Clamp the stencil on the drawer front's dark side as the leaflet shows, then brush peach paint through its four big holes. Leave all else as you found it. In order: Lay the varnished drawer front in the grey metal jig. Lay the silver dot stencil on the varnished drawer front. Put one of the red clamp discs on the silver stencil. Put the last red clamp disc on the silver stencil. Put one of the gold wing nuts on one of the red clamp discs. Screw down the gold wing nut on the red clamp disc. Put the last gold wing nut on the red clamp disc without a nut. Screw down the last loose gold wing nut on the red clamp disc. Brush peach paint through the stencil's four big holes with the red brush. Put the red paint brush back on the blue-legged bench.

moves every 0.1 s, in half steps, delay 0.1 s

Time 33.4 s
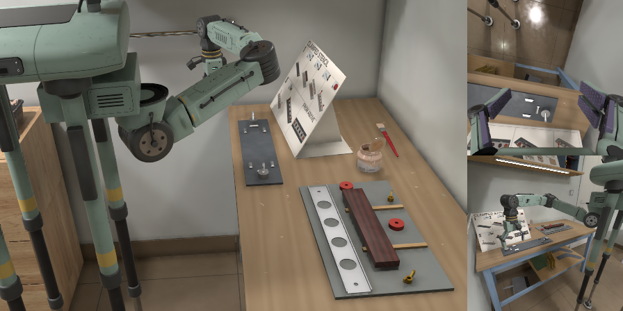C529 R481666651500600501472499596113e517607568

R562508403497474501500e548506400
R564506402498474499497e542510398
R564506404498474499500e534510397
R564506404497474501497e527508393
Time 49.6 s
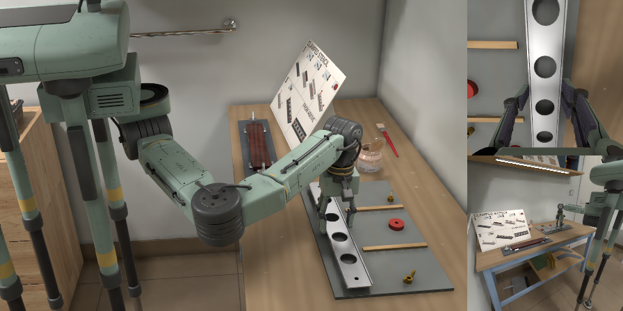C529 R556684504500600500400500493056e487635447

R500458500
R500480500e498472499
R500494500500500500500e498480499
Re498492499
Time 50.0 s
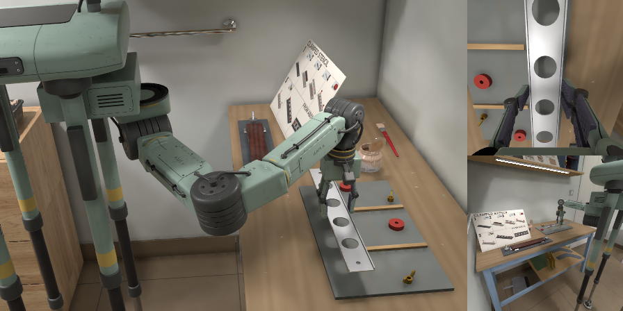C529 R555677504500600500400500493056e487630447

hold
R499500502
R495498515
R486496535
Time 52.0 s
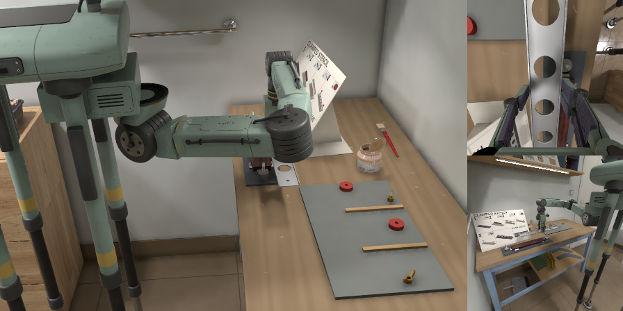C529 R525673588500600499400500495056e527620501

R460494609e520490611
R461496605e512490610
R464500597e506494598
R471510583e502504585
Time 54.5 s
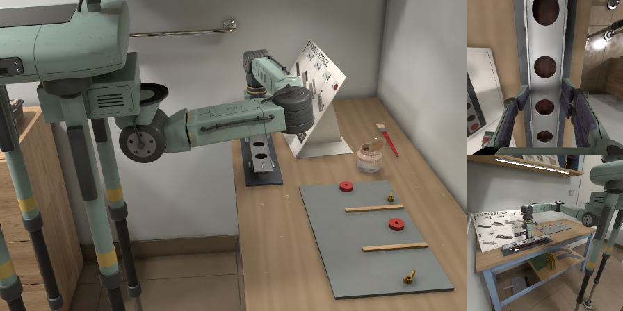C529 R513686619500600499400500496056e531625531

R500518500
hold
hold
R500502500500500500514
R500502500500500500511e499494502
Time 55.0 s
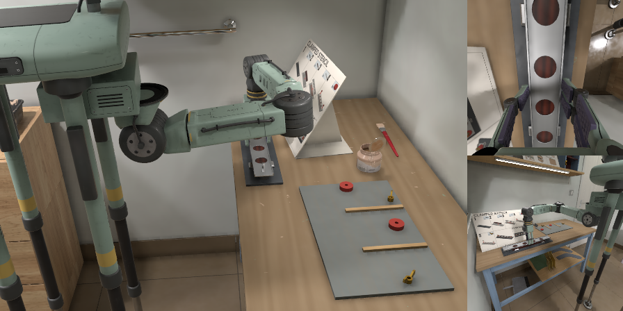C529 R513688619499600500400499496056e531626531

hold
hold
hold
hold
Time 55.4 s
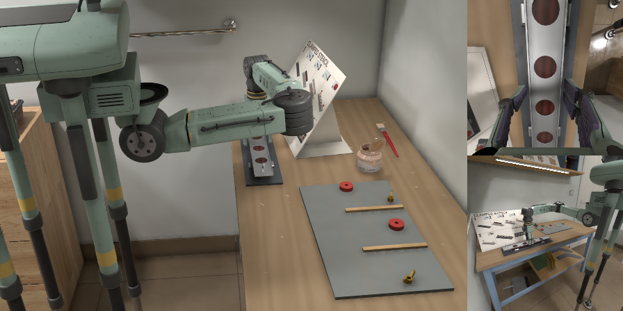C529 R513688619499600499400499496067e531625531

R500486500
R500462500
R511448487
R531450466500498500500
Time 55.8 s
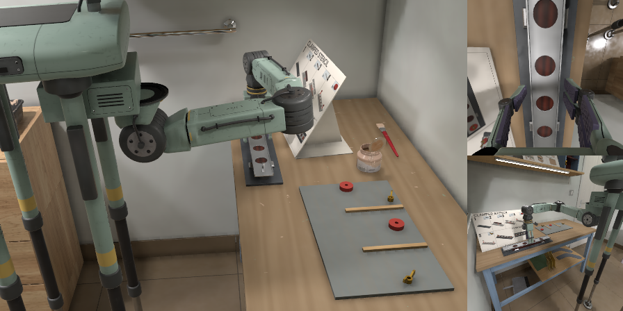C529 R513682618500600500400500495067e531623530

R552466444e498484440
R566486428500498500500e496490422
R573498418500496500500e493500413
R576504416e489508416
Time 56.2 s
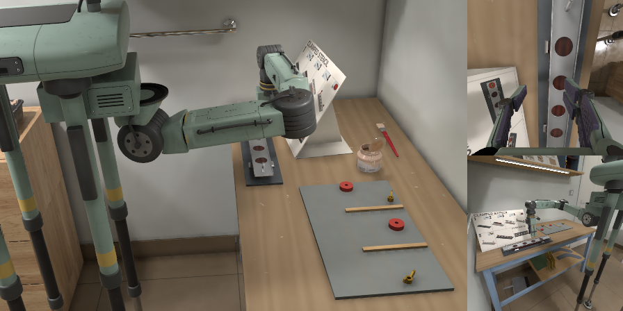C529 R526677604500600500400500493067e530621514

R577504415498496499500e486510419
R579504413e483508422
R579502415501498498496e480506429
R577502415500498500500e479508433
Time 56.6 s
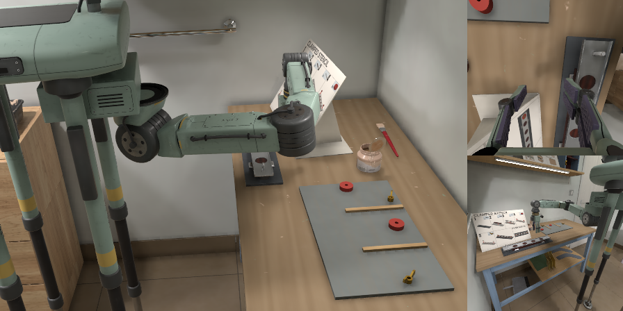C529 R543678586500600500400500491065e527623498

R577502415498496499494e479506444
R579502413498496499500e479502450
R577504415500496500496e480506455
R579502413e480504459
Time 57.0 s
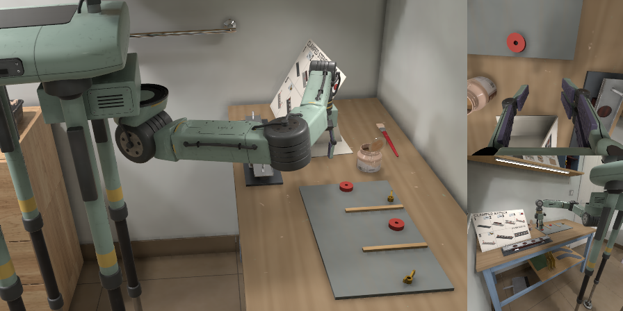C529 R559678568499600500401499488056e522624486

R571510423499498497497
R562520433499498497500
R542530453
R520538479
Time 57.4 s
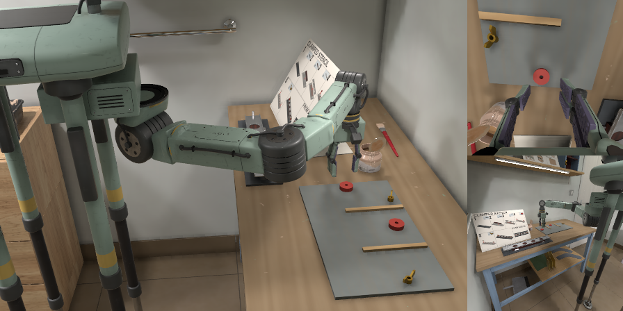C529 R572682554500600500401500487053e520627481

R506534496
hold
hold
hold
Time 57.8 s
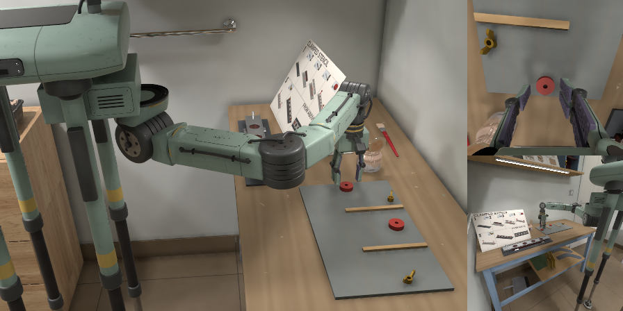C529 R573686554500600500401500487053e520630480

hold
R499512502
R499522502e499504497
R499528502
R500524500
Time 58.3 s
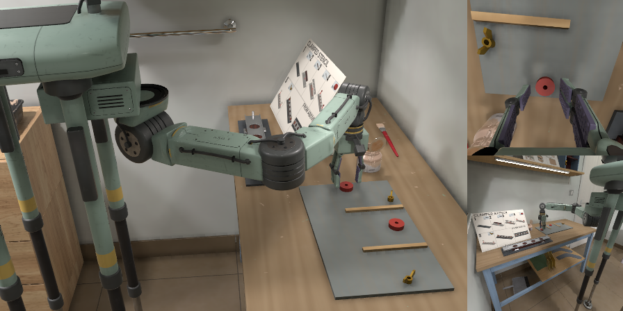C529 R573689554500600500401500487053e520630480

R500516500
hold
hold
R500500500500500500473
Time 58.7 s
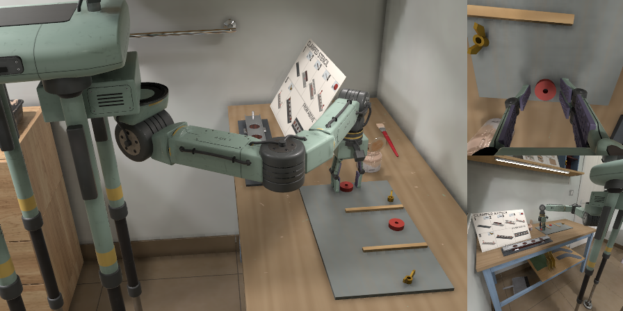C529 R573692554500600500401500487053e520632481

hold
hold
hold
hold
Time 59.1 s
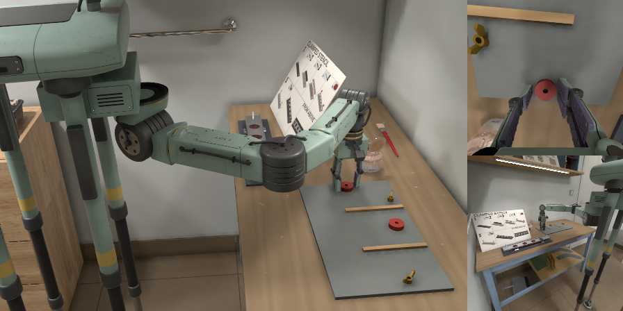C529 R573692554500600500401500487037e520632481

hold
hold
hold
R500492500
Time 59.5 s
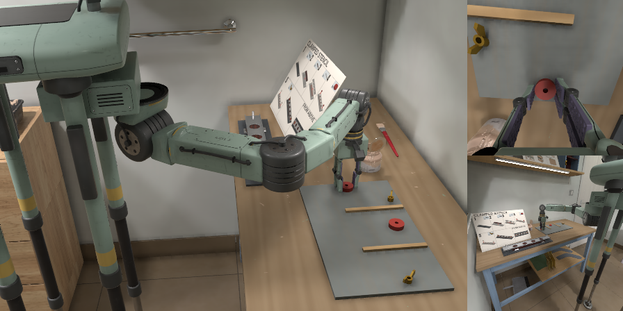C529 R573692554500600500401500487035e520632481

R500480500
R500458500
R500438500
R500432500e497462501
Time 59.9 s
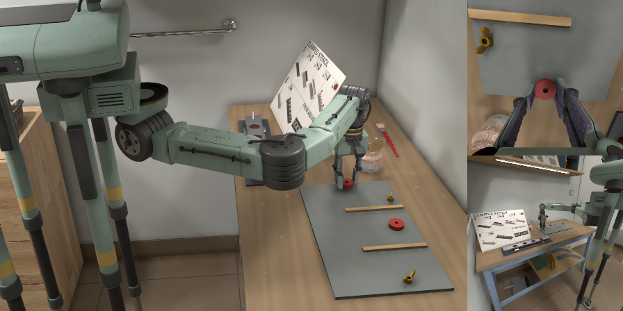C529 R573686554500600500401500487035e520628481

R500448500
R500470500
hold
hold
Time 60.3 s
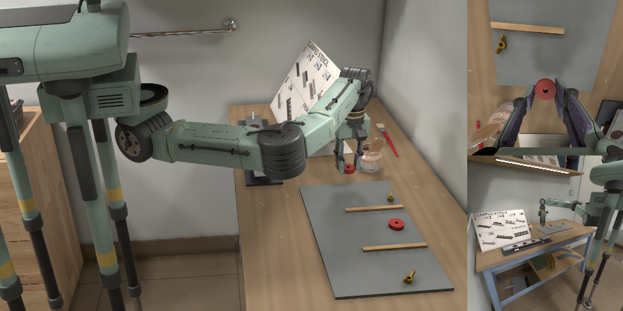C529 R573676554500600500401500487035e520624481

hold
hold
R491500514500494500500
R479498529500488500500
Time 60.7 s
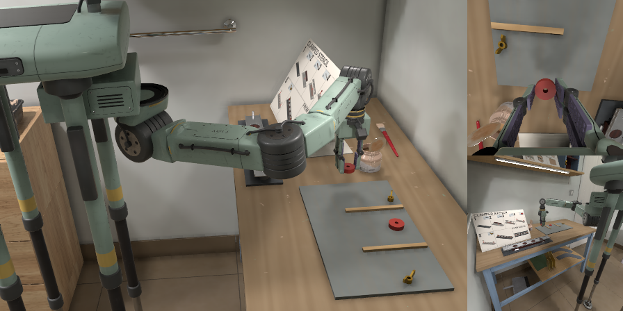C529 R572676555500600500401500486035e520624481

R462496554500478500500
R448496575500470500500e516492533
R437496588500464500500
R435496587500464500500
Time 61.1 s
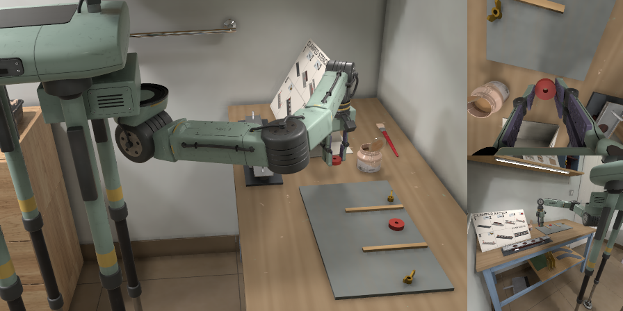C529 R562676569501600500406500466035e523623488

R434496591500462500500
R436496592499464502500e522496559
R438496593501464503500e521492567
R440496593502462501500e519494568
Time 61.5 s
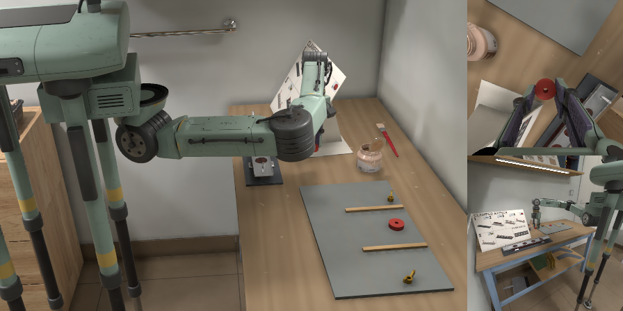C529 R548675588500600499418500442035e528622501

R442496592500464500500e517496578
R443494595500464500500e514496586
R446494593500464500500e510496586
R447496596502464501500e506500591
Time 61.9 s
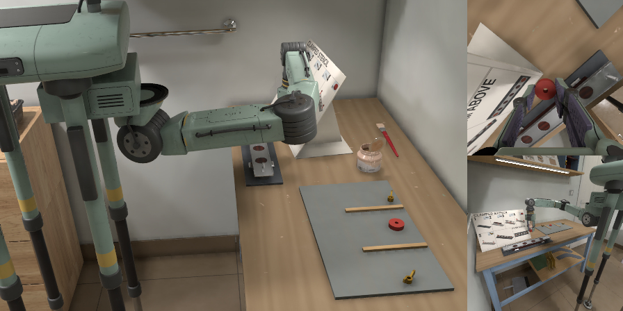C529 R536674608500600499437499423035e531621519

R448496598502462501500e501498594
R453496598502464501500
R454496600502464501500
R456496601503464499500e484502600
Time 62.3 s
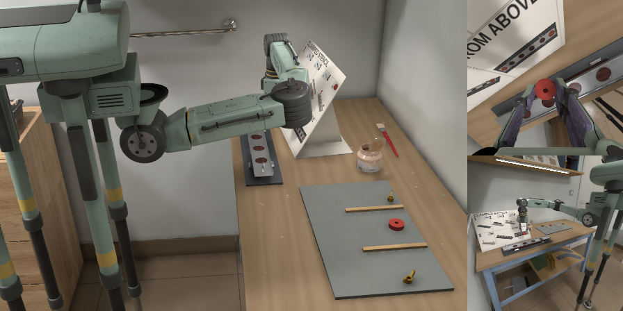C529 R526673629499600499459499409035e530622539

R457496604503462499500e476496604
R458494602501464498500e469494599
R459496600500464500500e462500601
R459498598502464501500e458500595
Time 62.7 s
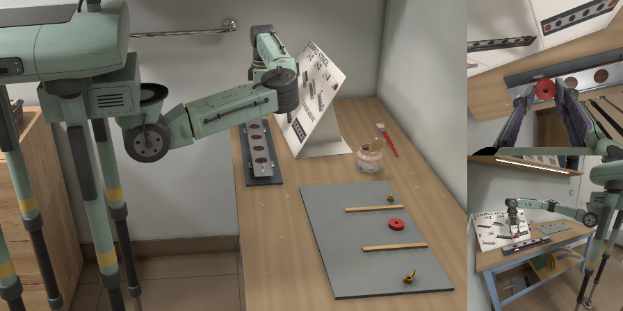C529 R516672650500600499486499401035e523621562

R465506587503468499500e458506583
R472514573503474499500e462506567
R486528540503486499500
R495532513
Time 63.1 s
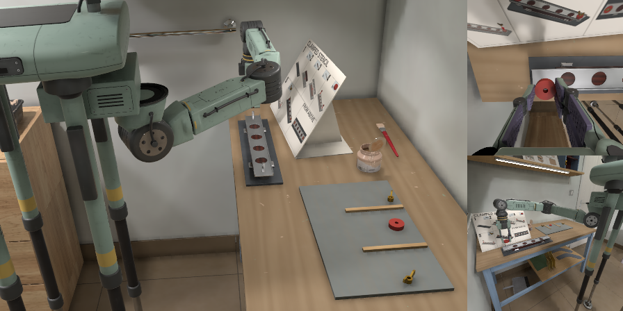C529 R510675665500600499504499400035e515623576

R502522501
hold
hold
hold
R501504498
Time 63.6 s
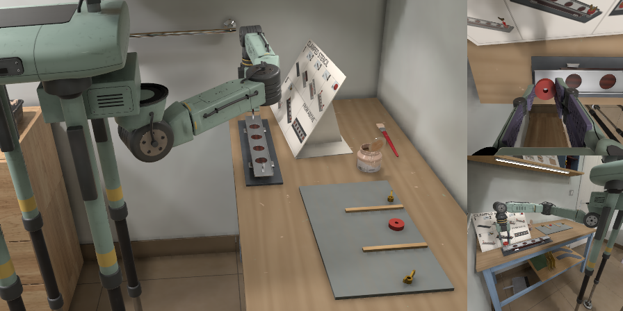C529 R510677666500600500504500400035e516624575

R501508498
R500512500
R500512500
R500512500
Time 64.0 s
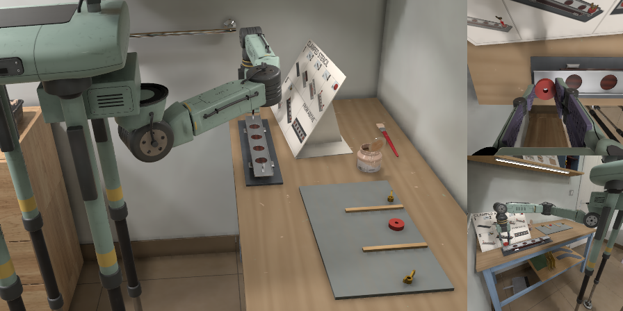C529 R510679665500600500504500400035e516625575

R500510500
R500506500
hold
hold
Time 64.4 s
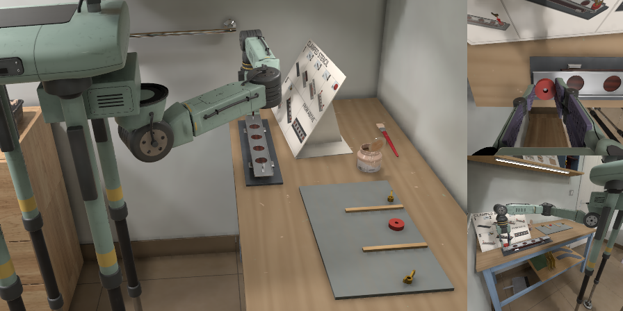C529 R510681665500600500504500400035e516626575

R500510500
R500522500
R500528500
R500526500
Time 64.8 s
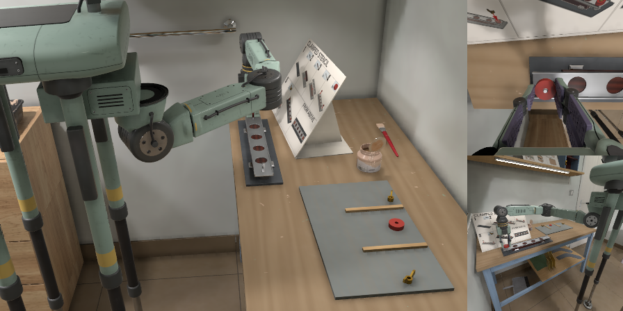C529 R510685665500600500504500400035e516628575

R500516500
hold
hold
R500502500500500500514
R500502500500500500513
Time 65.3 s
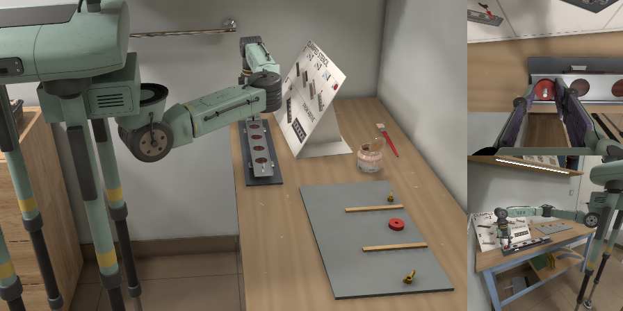C529 R510686665500600500504500400035e516629575

hold
hold
hold
hold
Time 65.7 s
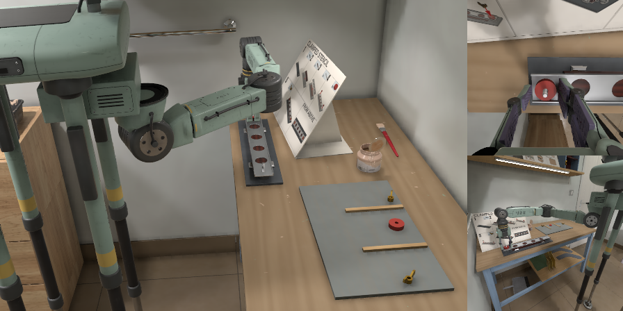C529 R510687665500600500504500400048e516629575

R500486500
R501460498e498472499
R505444480
R511444451
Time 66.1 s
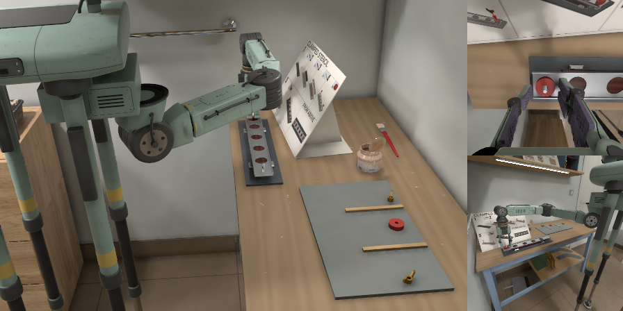C529 R511680664500600500504500400048e517625574

R519458422
R523470404e544486412
R528480397e540488404
R532486397e534492404
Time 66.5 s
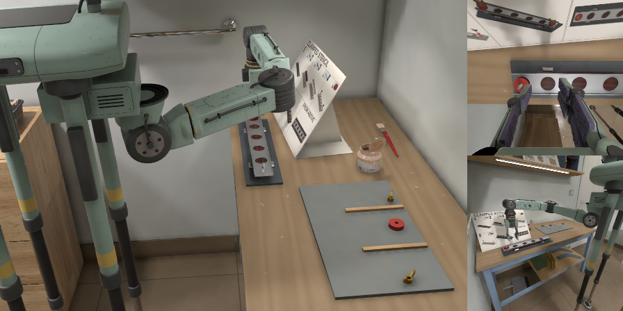C529 R515673645501600501504501400048e526622556

R540494399e526496401
R547498402
R551502403
R555504403
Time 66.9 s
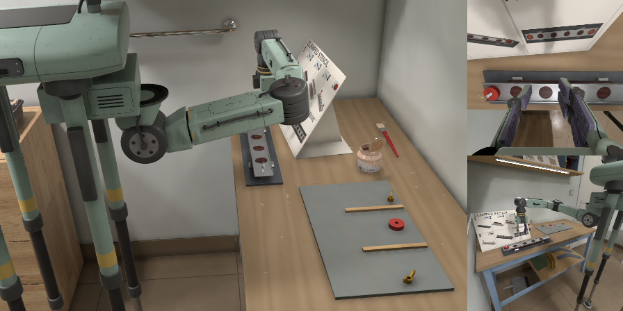C529 R525672624501600501504501400048e530622534

R557506405e505508408
R558508402e499504406
R557506405e494506413
R557506405e489506416
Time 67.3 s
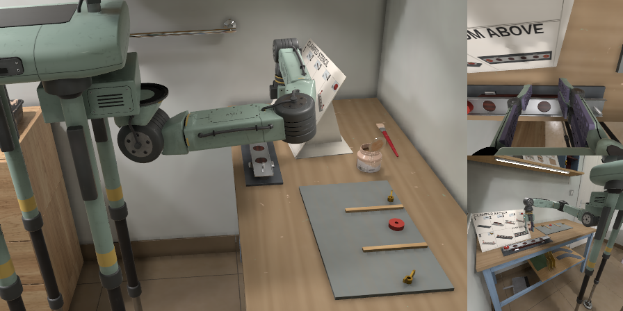C529 R537673605500600501504501400048e531624515

R557506404e485504416
R557506405
R558506406498500499503
R557506404
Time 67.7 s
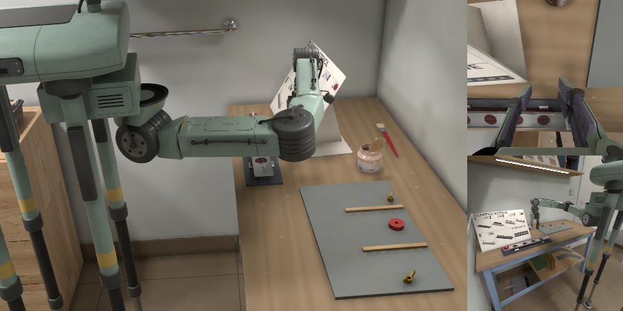C529 R549674584500600500504500400048e527626497

R557506405e475502434
R557506405e474502440
R557504404e473502444
R557506405e474506448
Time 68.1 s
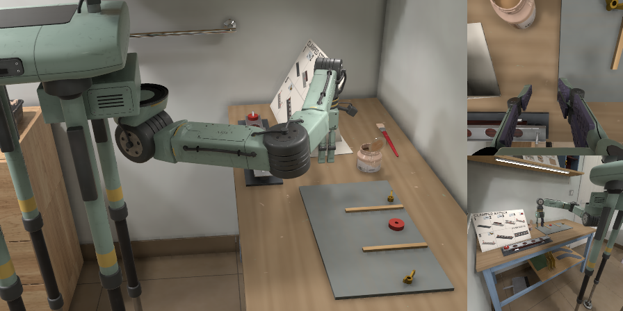C529 R561675564500600500504500400051e521628484

R557506404e475504455
R557506404e476502460
R557506405e480506467
R556506407e482506473
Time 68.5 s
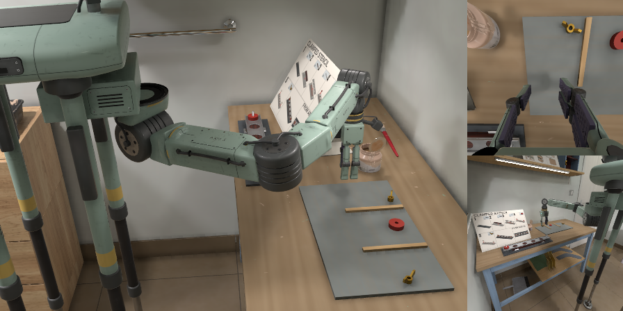C529 R573677544500600500504500400051e516629475

R556506407e481500474
R557506405e486498480
R557504405e488498485
R557506404e494500492
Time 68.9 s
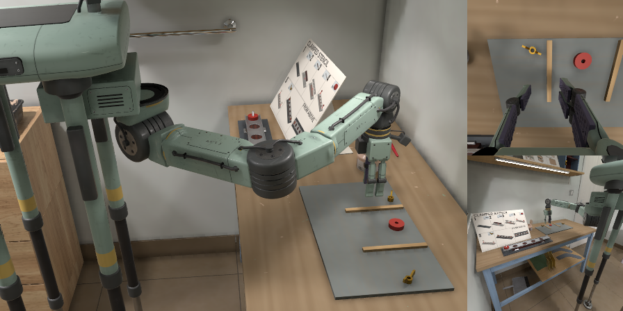C529 R585678524500600500504500400051e513629471

R551512414e499502497
R544520429
R530532451
R514538479
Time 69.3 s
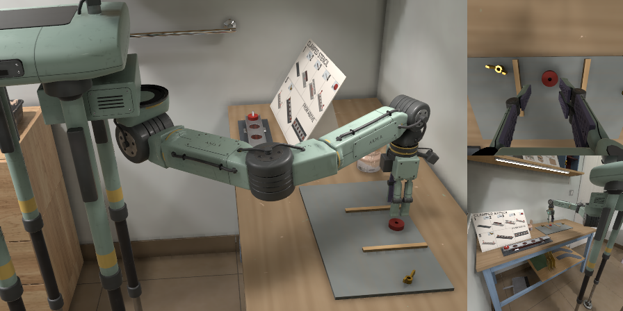C529 R594682509500600500504500400051e513631470

R503534497
hold
hold
hold
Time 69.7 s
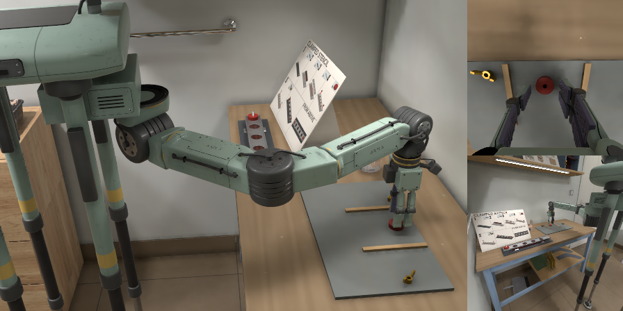C529 R595686508500600500504500400051e513633470

hold
R499512502
R499524502
R499528502
R500524500
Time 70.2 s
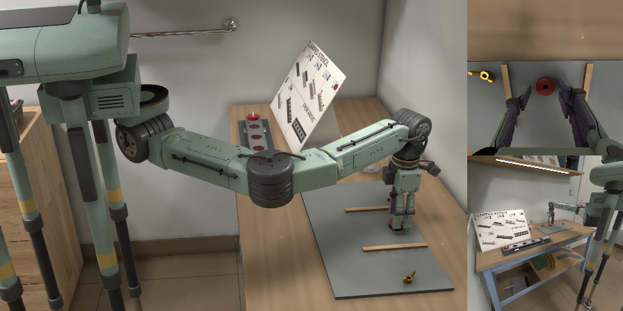C529 R595689508500600500504500400051e513635470

R500514500
hold
hold
R500500500500500500475
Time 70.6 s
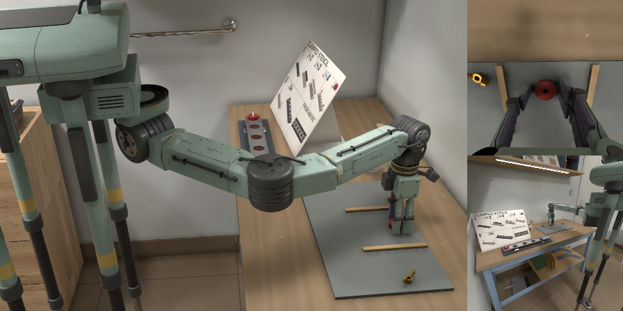C529 R595692508500600500504500400051e513636470

hold
hold
hold
hold
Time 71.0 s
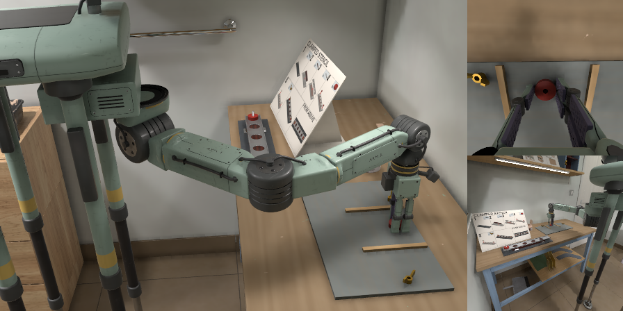C529 R595692508500600500504500400036e513636470

hold
hold
hold
R500498500
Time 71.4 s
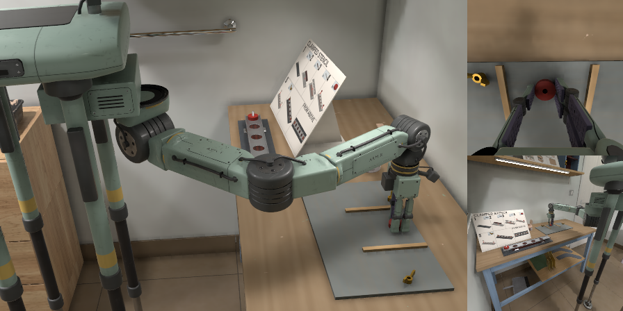C529 R595692508500600500504500400036e513636470

R500486500
R500470500
R500446500
R500432500e501458503
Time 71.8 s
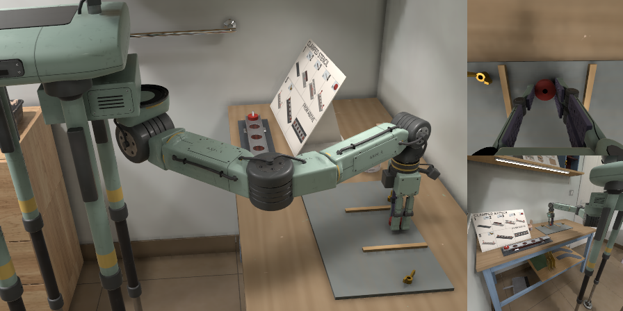C529 R595688508500600500504500400036e513634470

R500440500
R500460500
R500484500
hold
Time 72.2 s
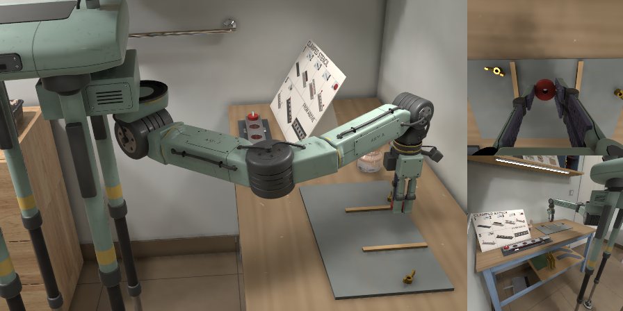C529 R595677508500600500504500400036e513628471

R500498500
hold
R497500501
R488500509
